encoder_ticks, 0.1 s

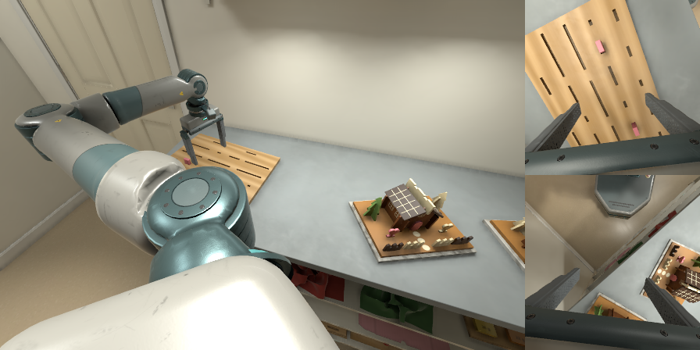R joints 104 17 -84 89 -77 100 -106, 600 -25 301, 0 0 -100, 0 100 0, 128. L joints 95 129 -94 105 -94 89 -86, 129 768 107, 3 3 -100, -88 -46 -4, 128. Torso joints 753. Base. Head 69 43. Camera 83 80 604, 26 68 -68, 93 -36 0
3230,2244,1095,3062,1176,3189,841,128,3131,3520,979,3245,980,3055,1065,128,753,0,0,2048,2833,2537

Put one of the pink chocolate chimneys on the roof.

3228,2244,1094,3063,1174,3187,841,128,3136,3541,966,3133,979,3054,1042,128,755,0,0,2048,2833,2537
